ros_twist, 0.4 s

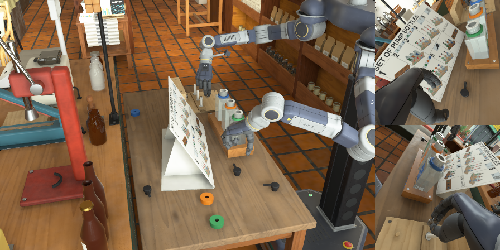R 501 -332 94, 0 0 -100, 34 94 0, 11, tips 15 33 124, 24 58 125, 6 59 125, -9 41 58, -21 40 52. L 536 217 145, 0 0 -100, -64 77 0, 57, tips 15 -11 124, 24 -83 126, 7 -83 126, -10 -40 66, -21 -39 60. Base. Camera 908 1175 861, -17 -84 -52, -98 21 -2

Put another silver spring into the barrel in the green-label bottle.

right_twist: {linear: {x: 0.081, y: 0.255, z: 0.094}, angular: {x: 0.00, y: 0.00, z: 0.00}}
right_gripper: {position: 0.000}
right_thumb: {thumb_x: 0.000, thumb_y: 0.000, thumb_z: 0.000}
right_index: {index_x: 0.000, index_y: 0.000, index_z: 0.000}
right_middle: {middle_x: 0.000, middle_y: 0.000, middle_z: 0.000}
right_ring: {ring_x: -0.002, ring_y: 0.002, ring_z: -0.004}
right_little: {little_x: -0.001, little_y: 0.003, little_z: -0.003}
left_twist: {linear: {x: 0.000, y: 0.001, z: 0.000}, angular: {x: 0.00, y: 0.00, z: 0.00}}
left_gripper: {position: 0.058}
left_thumb: {thumb_x: 0.000, thumb_y: 0.000, thumb_z: 0.000}
left_index: {index_x: 0.000, index_y: 0.000, index_z: 0.000}
left_middle: {middle_x: 0.000, middle_y: 0.000, middle_z: 0.000}
left_ring: {ring_x: 0.000, ring_y: 0.000, ring_z: 0.000}
left_little: {little_x: 0.000, little_y: 0.000, little_z: 0.000}
cmd_vel: {linear: {x: 0.000, y: 0.000}, angular: {z: 0.000}}
